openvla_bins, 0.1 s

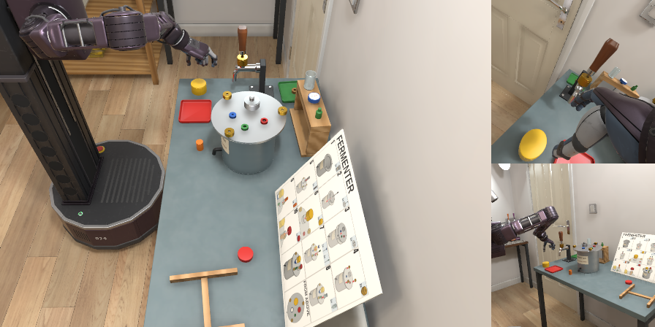R -151 -341 1370, 0 48 88, 100 -1 0, 69, tips 13 -1 105, 20 80 105, 5 80 105, -8 34 56, -18 33 50. Base. Camera 1722, 1 -65 -76

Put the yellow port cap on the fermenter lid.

124 131 141 121 124 122 216 128 128 128 128 128 128 128 128 128 128 128 128 128 128 128 128 128 128
